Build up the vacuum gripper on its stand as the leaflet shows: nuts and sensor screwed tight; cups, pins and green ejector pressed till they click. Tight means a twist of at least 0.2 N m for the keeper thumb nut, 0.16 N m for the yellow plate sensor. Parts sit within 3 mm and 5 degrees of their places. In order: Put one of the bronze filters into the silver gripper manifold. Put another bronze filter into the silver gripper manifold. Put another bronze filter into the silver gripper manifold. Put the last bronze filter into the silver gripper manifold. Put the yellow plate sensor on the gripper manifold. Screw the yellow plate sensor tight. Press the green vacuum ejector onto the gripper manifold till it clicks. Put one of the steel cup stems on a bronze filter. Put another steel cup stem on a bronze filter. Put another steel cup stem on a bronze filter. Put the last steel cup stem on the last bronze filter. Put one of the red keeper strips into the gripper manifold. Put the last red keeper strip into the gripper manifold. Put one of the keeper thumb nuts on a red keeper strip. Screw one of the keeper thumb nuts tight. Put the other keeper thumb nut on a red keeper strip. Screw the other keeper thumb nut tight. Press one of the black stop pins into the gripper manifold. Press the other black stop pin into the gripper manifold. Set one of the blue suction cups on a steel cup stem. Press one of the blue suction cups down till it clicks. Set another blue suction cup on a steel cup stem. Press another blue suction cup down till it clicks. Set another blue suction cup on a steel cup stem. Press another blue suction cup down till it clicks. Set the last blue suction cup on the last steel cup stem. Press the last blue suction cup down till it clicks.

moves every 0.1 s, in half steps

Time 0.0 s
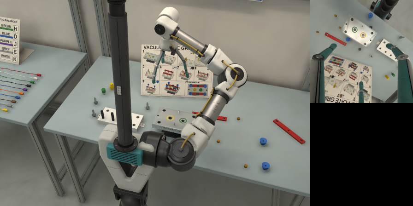C543 R508735552500600500404500528175t500404700i583548700m417548700e571703499

R496498499
R496500499
Re503498499
Re506494494
Re507486492
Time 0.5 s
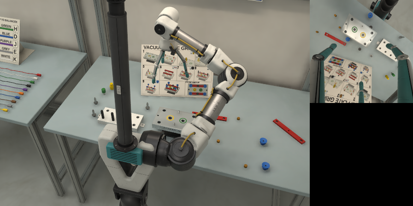C543 R508735552500600500404500528175t500404700i583548700m417548700e571702499

Re509484490
Re510482488
Re507482492
R499498497e507484492
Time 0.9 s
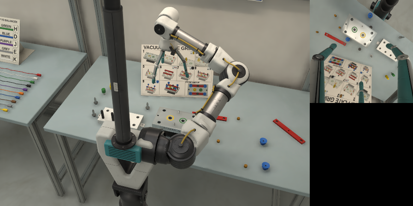C543 R508735552500600500404500528175t500404700i583548700m417548700e572699498

hold
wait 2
R496496499
hold
hold
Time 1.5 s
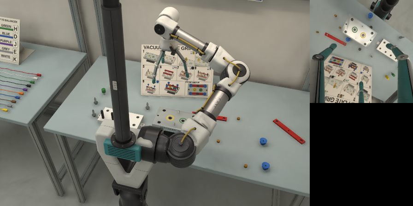C543 R508735552500600500404500528175t500404700i583548700m417548700e572698497

hold
R496500501
R494504505503500503500
R491510510506500506500
R486516517510498509500
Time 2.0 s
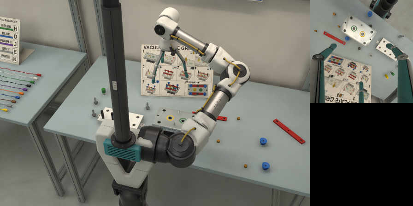C543 R507736553498600502404498528175t500404700i583548700m417548700e573698497

R482522524513498512500
R478528531515496517500
R473534538519496521500
R471536545524496524500
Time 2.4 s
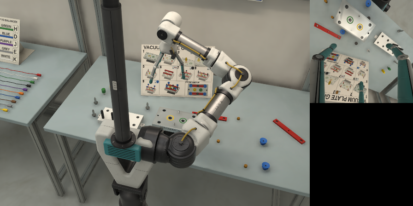C543 R504740558490599508404489526175t500404700i583548700m417548700e575703497

R467536551529494528500
R464534556534494532500
R459532556538492533500
R459526556542490534500
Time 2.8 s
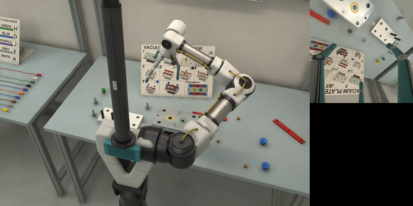C543 R497746569473593525407468518175t500404700i583548700m417548700e580713495

R456520553547488536500e542582467
R459510550553486540500e547588456
R467504546555486538500e550596447
R487504542554488536500e548604442
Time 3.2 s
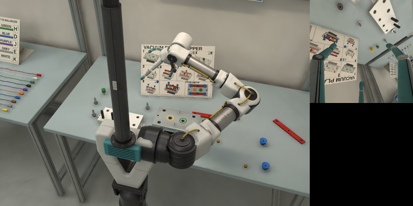C543 R490747578453576545415447500175t500404700i583548700m417548700e586726490

R509506538553490531500e544608434
R528510532552492527500e542610425
R543512524552496521500e539610416
R553514517553498517500e538606407
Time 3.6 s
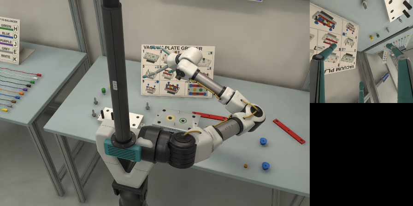C543 R494747585442554561423439481175t500404700i583548700m417548700e592742480

R561510507557498512500e534598399
R572496497565500508500e538582386
R579472489573500502500e542554379
R576434480580500498500e543520383
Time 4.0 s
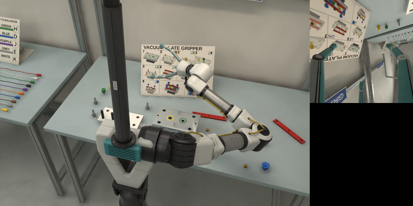C543 R506745586440528575426446461175t500404700i583548700m417548700e598755464

R557376480590496495500e538486413
R521316473599488491500e530460453
R482280457602478488500e521444488
R445282428601466479500e515438507
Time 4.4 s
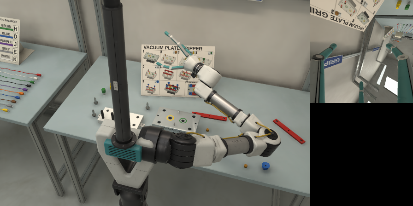C543 R510715582436491576427476436175t500404700i583548700m417548700e603751455

R418314395596454469500e511436512
R399366368587446458500e508436513
R395424354577440449500e507438511
R398484351564438436500e505438512
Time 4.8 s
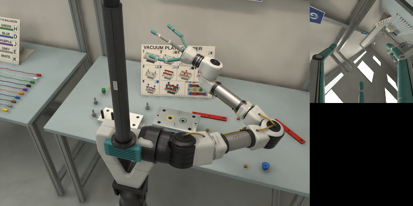C543 R494694561415478548447524419175t500404700i583548700m417548700e605741457

R413540357552440426500e506438506
R436588371541444416500e505436506
R467626391528450410500e504438501
R503650411517456405500e502438501
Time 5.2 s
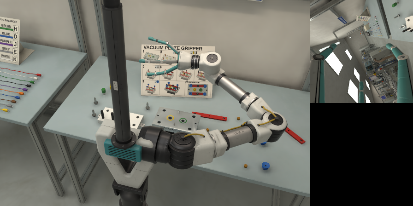C543 R484709539402509520489557418175t500404700i583548700m417548700e606732458

R538664432508466400500e503442497
R572666451502474400500
R601658467496484400500
R626642479491492403500
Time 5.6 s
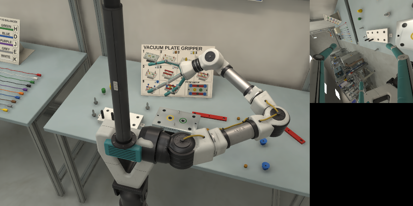C543 R493734531414551508525555421175t500404700i583548700m417548700e606723457

R643624486490500407500
R654602492488506410500
R659582495487512416500
R657560495487516422500
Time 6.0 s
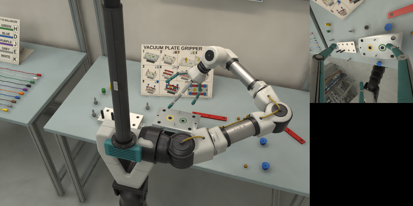C543 R522756529451587505546531417175t500404700i583548700m417548700e606716456

R649542494486518431500
R638524493488520438500
R623514490490520446500
R606504489492518453500
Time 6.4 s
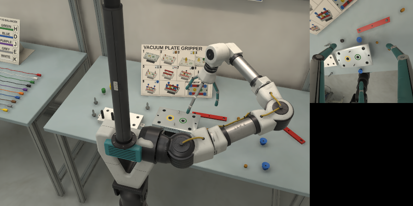C543 R546762528482598503544511411175t500404700i583548700m417548700e606711454

R587500490493516462500
R570496491495514469500
R549494492496510478500
R529496494497506484500
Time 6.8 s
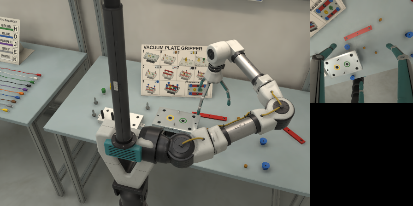C543 R558762527497600501538502408175t500404700i583548700m417548700e606709454

R514496496
hold
hold
hold
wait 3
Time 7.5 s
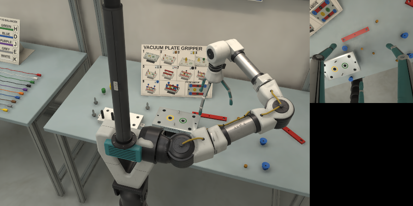C543 R559762527500600500538500407175t500404700i583548700m417548700e605708454

R494496498
hold
hold
R494496498
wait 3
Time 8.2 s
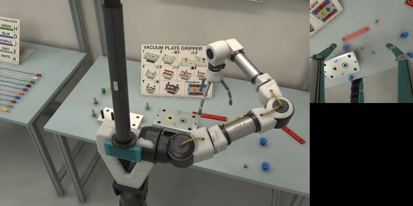C543 R559761527500600500538500407175t500404700i583548700m417548700e605708454

R497502497t500503500i497498500m503498500
R499506497t500509500i492496500m508496500
R499512497t500512500i490494500m510494500
R498516499t500511500i490494500m510494500
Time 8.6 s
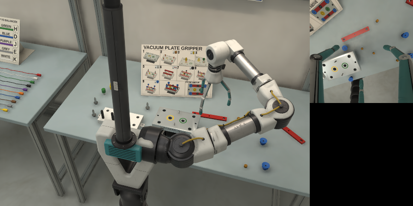C543 R559763527500600500538500407156t500415700i573542700m427542700e605709454

R496522499t500511500i490494500m510494500
R496524499t500511500i490495500m510495500
R496530499t500511500i490495500m510495500
R497532497t500511500i490494500m510494500
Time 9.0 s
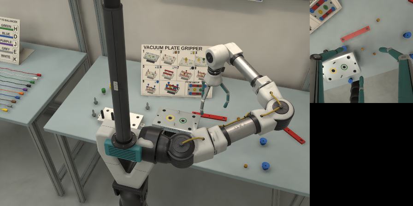C543 R559767527500600500538500407127t500430700i560535700m440535700e606710454

R499536497t500511500i491494500m509494500
R498538499t500511500i490494500m509494500
R498540499t500511500i490494500m510494500
R498540499t500511500i490494500m510494500
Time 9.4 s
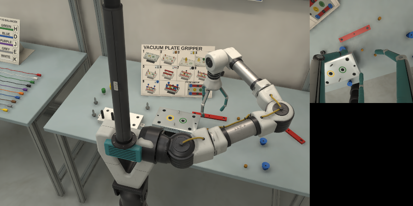C543 R559773527500600500538499407097t500445700i547527700m452527700e606713453

R496540499502500501500t500512500i490494500m510494500e506510489
R497540497t500512500i490494500m510494500
R497540497t500512500i490494500m510494500
R497540497t500512500i489494500m511494500
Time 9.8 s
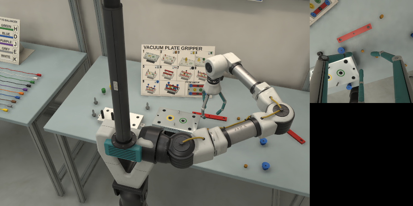C543 R559780527500600500538500407066t500461700i534520700m465520700e607714452

R498542499t500512500i489494500m511494500
R498542499t500513500i489494500m511494500
R496542499t500512500i489494500m511494500
R496540499t500507498i492495498m508495498
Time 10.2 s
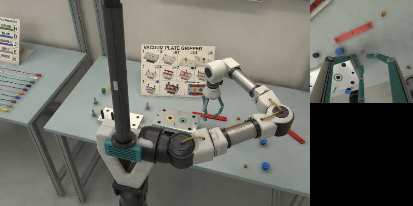C543 R559787527500600500538500407033t500478700i520512700m479512700e607717452

R496540499t500521493i474485490m527485490
R497540497t500503499i497498499m504498499
R499538497t500511497i486492495m513492495
R499536497t500489504i512507505m488507505
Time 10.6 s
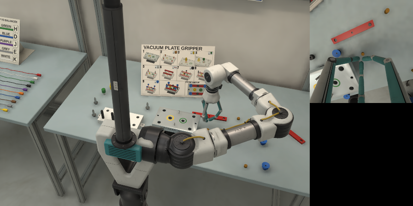C543 R559792527500600500538500407008t500488696i508505696m492505696e607719452

R499534497m490506504
R496532499
R498528499
R496524499
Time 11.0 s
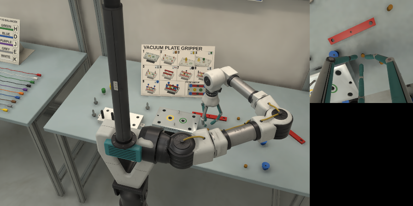C543 R559798527500600500538500407028t500479699i518510699m482510700e607721452

R498520499
R496514499
hold
R498504499
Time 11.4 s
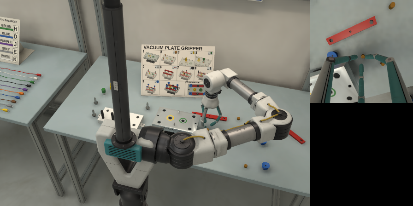C543 R559801527500600500538500407028t500479699i518510699m482510700e607722452

hold
hold
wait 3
R501504496
R506514495
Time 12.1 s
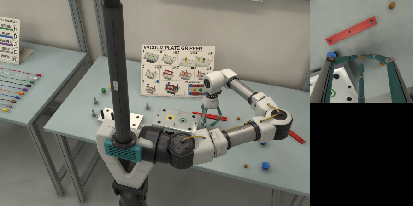C543 R559801527500600500538500407028t500479699i518510699m482510700e607722452

R508526496
R505536497
R501542498
R499542497500500500500e500510500
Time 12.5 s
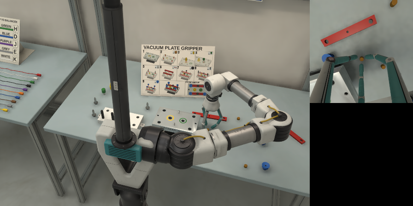C543 R560806526500600500538500407028t500479699i518510699m482510700e608724452

R497532497
hold
hold
hold
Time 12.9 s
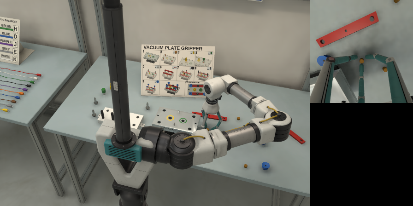C543 R560810526500600500538500407028t500479699i518510699m483511699e608725452

hold
R498496499
R498492499t500503500i498499500m502498500
R498490499t500505500i496498500m504497500
R498490499500498500500t500505500i496498500
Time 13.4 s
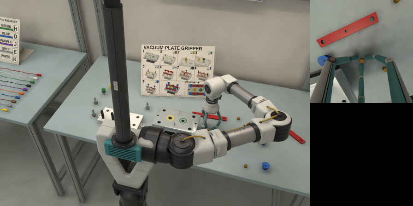C543 R560810526500600500538500407021t500483699i515509699m485508699e608724452

Rt500505500i496498500m504498500
R496496499500500500500t500505500i496498500m504498500
Rt500505500i496498500m504498500
Rt500505500i496498500m504498500
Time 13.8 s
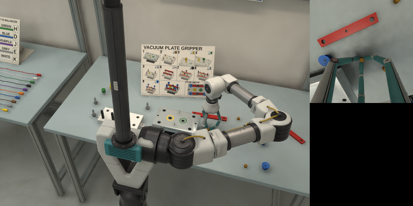C543 R560809526500600500538500407013t500488700i512507700m488507700e608724452

Rt500502499i497498499m503498499
R499498497t500507497i490494496m510494496
Rt500512495i484491493m516490493
Rt500513495i482490492m517490492
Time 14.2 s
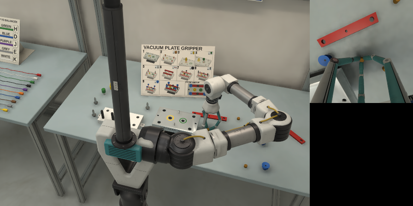C543 R560809526500600500538500407011t500490699i511506699m489506699e608724452

hold
Rm517491493
R496484499
R496462499
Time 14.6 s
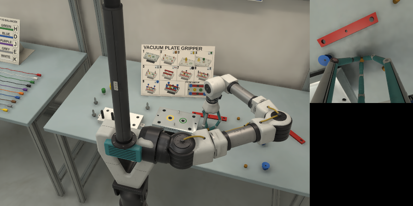C543 R560809526500600500538500407010t500490699i511506699m490506699e608724452

R489432501
R478404504
R464384508
R448378511
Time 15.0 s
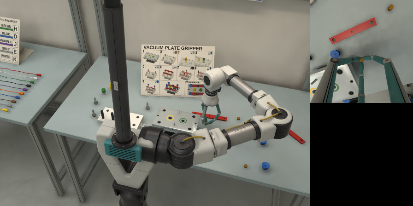C543 R558797527500600500538500407010t500490699i511506699m490506699e607721453

R430382516e478450550
R414396519
R417430518
R433476514
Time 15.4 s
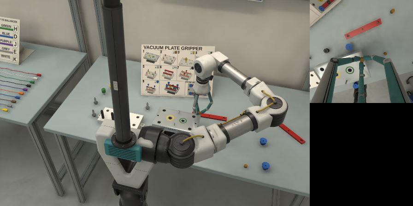C543 R546780530500600500538500407010t500490699i511506699m490506699e603713461

R458510508
R478518504
hold
R494504498
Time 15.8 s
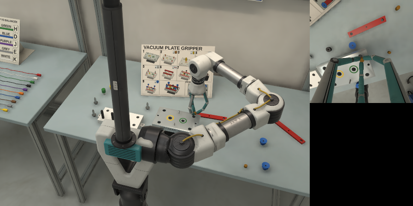C543 R542782531500600500538500407010t500490699i511506699m490506699e602714465

Rt500511496i482492492m518491492
hold
R498498499
hold
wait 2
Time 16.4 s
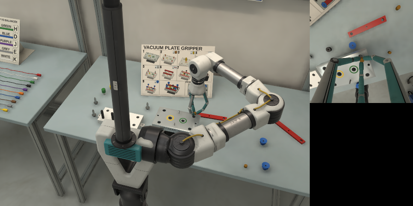C543 R542783531500600500538500407010t500490698i511507699m490506699e602714465

R496502501
R493508502
R492512504
R492514504
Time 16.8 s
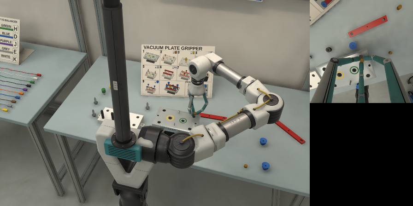C543 R541784531500600500538500407010t500490698i511507699m490506699e601714466

R492514504
R495516503
R496514501
R496514499
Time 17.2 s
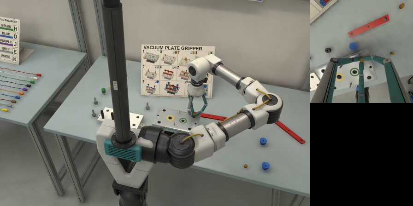C543 R541787532500600500538500407010t500490698i511507699m490506699e601715467

R496512499
R496512499
R498508499
Rt500508498i486493495m514494495
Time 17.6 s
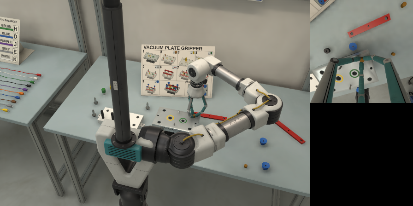C543 R541789532500600500538500407010t500491698i511507699m490506699e601716467

Rt500502499i495498498m505498498
R498498499t500499500i501500500m499500500
Rt500499500i501501500
R496496499t500498500i501501500m498501500
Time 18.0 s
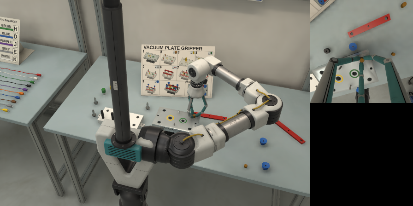C543 R541789532500600500538500407013t500489699i512507699m488507699e601716467

Rt500498500i502501500m498501500
R496494499500498500500t500497500i503502500m497502500
Rt500496500i502501500
Rt500496500m498501500
